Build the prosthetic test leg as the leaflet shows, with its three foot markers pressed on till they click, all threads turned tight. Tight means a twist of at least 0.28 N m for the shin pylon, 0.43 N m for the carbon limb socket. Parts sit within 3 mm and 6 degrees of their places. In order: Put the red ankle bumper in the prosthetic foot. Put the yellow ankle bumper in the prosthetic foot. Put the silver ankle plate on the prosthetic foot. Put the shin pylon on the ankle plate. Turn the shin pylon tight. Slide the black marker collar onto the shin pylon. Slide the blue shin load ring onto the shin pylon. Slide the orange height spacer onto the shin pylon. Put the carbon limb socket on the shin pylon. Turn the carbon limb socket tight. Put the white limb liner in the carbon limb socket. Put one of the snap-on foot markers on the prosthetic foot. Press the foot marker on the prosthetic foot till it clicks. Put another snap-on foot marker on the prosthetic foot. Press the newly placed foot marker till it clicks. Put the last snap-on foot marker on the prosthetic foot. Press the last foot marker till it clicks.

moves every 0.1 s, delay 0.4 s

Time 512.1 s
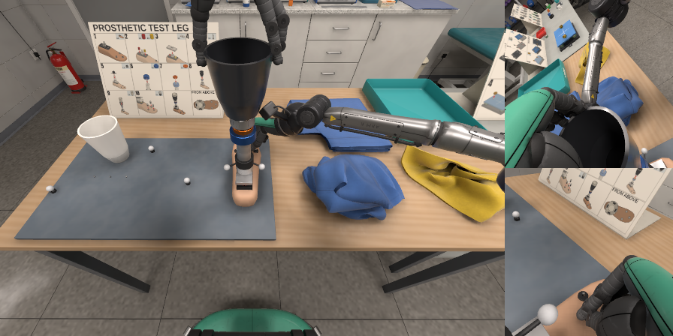C551 R495605348458588478450497587000t509551621i518548625m506544573r490541566l478539559e594549287 L494532325502600496400502504090t515505624i521398625m504402626r488403622l472402606e409525289 E500542

Lt500501500i500499500m500498500r500497500l500498499
L500502502500500500500t500502500m500498500r500497500l500497499
Lt500506499i501497499m500494500r500493500l500495498
L500501502t500508497i501493496m500492498r500490498l501496497
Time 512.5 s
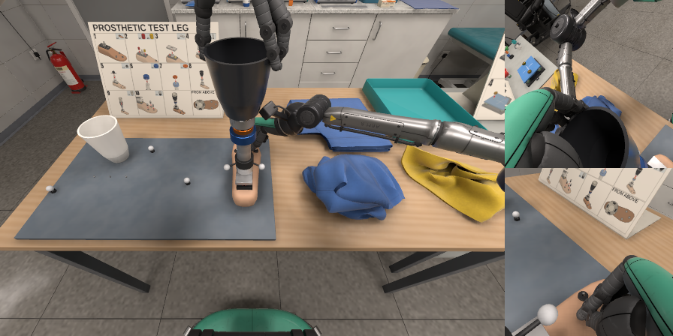C551 R495605348458588478450497587000t509551621i518548625m506544573r490541566l478539559e594549287 L494532325501600495405502532094t515507624i521395625m504401626r488402622l472402606e418526293 E500542

Li501492495l501496497
Lt500502499i500494495l500495497
Li500496496r500499500
Li500502500
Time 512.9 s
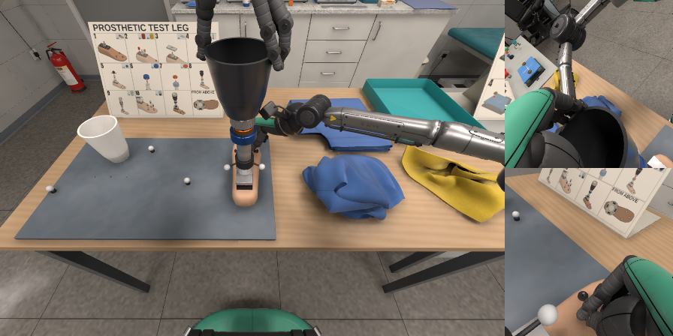C551 R495605348458588478450497587000t509551621i518548625m506544573r490541566l478539559e594549287 L494533325501600495405503532096t515512623i521392623m504396626r488396622l472398604e418526293 E500542

Li500504503
Li500504503
L500500502500498500500
L501498501503488501500e486495493
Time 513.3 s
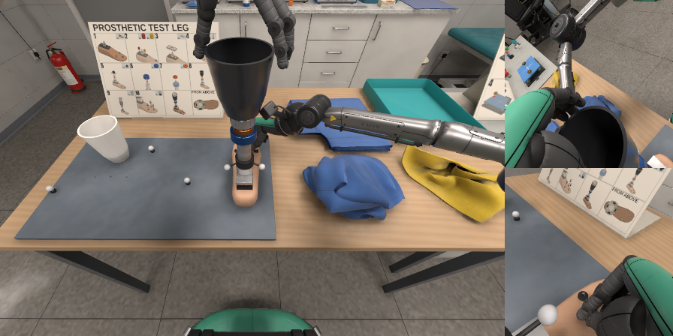C551 R495605348458588478450498587000t509551621i518548625m506544573r490541566l478539559e594549287 L494533325501600495405502532096t515516622i521387619m504391624r487390620l472393600e418526293 E500542

L502496501506475502500
L501497501504461502500
L501499502501451501500
L501501502500446500500
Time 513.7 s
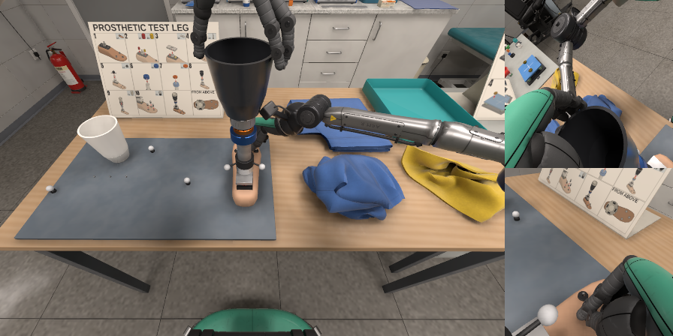C551 R495605348458588478450498587000t509551621i518548625m506544573r490541566l478539559e594549287 L494532325501600495404502529096t515516621i521391623m504391624r488390620l472393600e417526293 E500542

L501500502501445500500e486477484
L501500502501446500500
L501500502500446500500t500496502i500503502m500503501r500503501l500504503
L502501503500445500500t500494502i500505502m500505501r500506501l500505503
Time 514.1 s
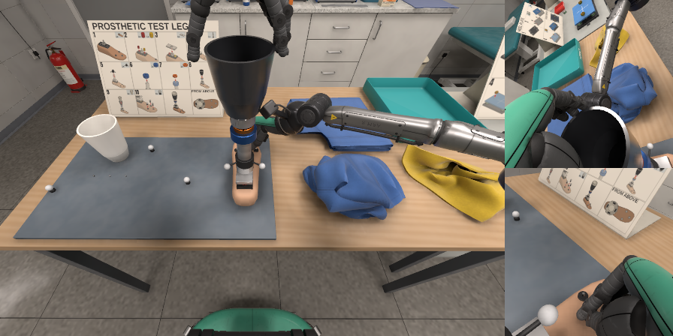C551 R495604347458588478450498587000t509551621i518548625m506544573r490541566l478539559e594549287 L495531325499600500405499468096t515516621i521391623m504391624r488390620l472393600e407522287 E500542

L502501503500447500500i500505502m500505501r500505501e528470503
L501501503500456501500t500496501m500504500r500504501l500502501
L500500503500467501500t500499501i500502501m500505500r500505500
L500500503500482501500i500505500
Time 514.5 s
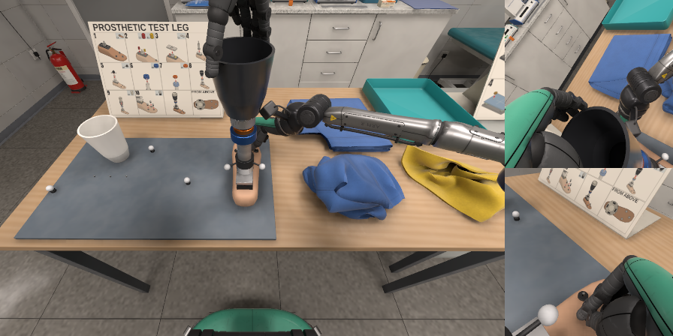C551 R495605348458588478450498587000t509551621i518548625m506544573r490541566l478539559e594549287 L495531326500600500458500409096t515514622i521393623m504393625r488392621l472395602e406512283 E500542

L500501502500494501500t500496501i500502501l500496498
Lt500489502i500504501r500504500
Lt501482503i499507502m500503500
L500501502500502500500t500482503i499511503l500501501
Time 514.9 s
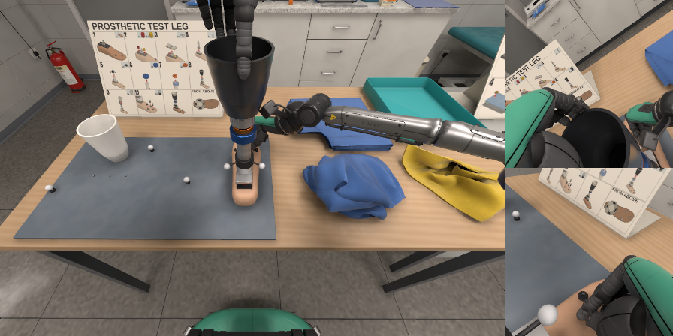C551 R495604347458588478450498587000t509551621i518548625m506544573r490541566l478539559e594549287 L495530326500600501515501401096t515510624i521396625m504399625r488399621l472398604e416502284 E500542

L500502502500512500500t500484502i499509502
L500502501499524500500t500485502i500508502
L500502501499538500500t500486502i500509502e474518495
L500502502499549500500t499490502i500507502
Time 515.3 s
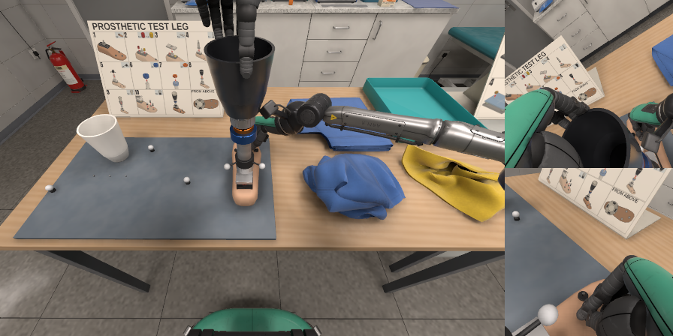C551 R495604348458588478450498587000t509551621i518548625m506544573r490541566l478539559e594549287 L495530326500600501517501401092t515507624i521397625m504401625r488403621l472394601e418501284 E500542

L499501502500554500500t499492502i500506502l500499500
L499501502500555499500t499494502i500505502m500502501e483529500
L499502502499556499500t499491501i500509502
L499502502499556499500t499488502l500501501
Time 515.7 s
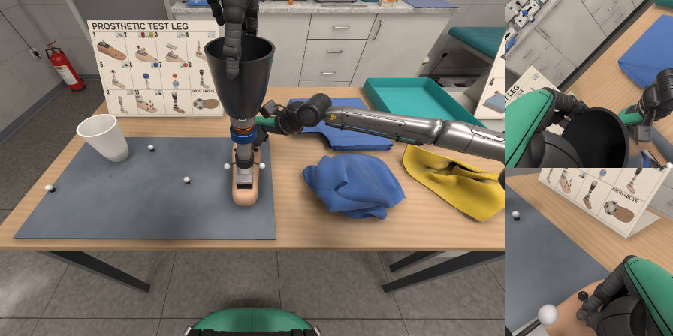C551 R495604348458588478450497587000t509551621i518548625m506544573r490541566l478539559e594549287 L495530325499600501474500403091t515506624i521398625m504400625r488404621l472396602e411506283 E500542

L500502502500555499500l500501501e516518515
L500502502500553499500t499492502i500506502
L500501502499545500500t500498501i500502501m500501500l500499500
L500501502499531500500t500501500i500499500m500499500r500499500
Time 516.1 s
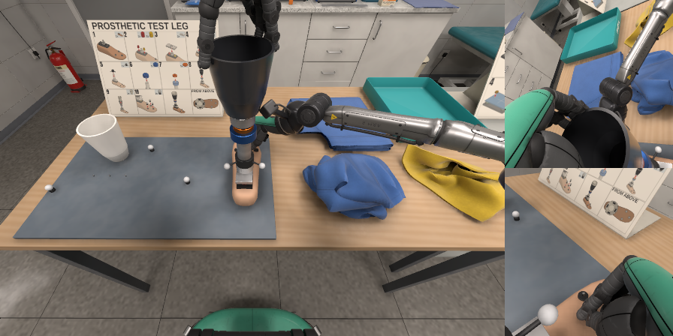C551 R495604347458588478450497587000t509551621i518548625m506544573r490541566l478539559e594549287 L495530325499600501412499453092t515506625i521398625m504400626r488404621l472397603e404517283 E500542

L500502502499506500500m500498500r500498500l500498499
L500502502499482500500t500501500i500499500m500497500r500497500l500498499e485497492
L500501502500463500500i500498499m500497500r500497500l500497498
L501500502500451500500t501504499i500495498m500494499r500493500l500495497
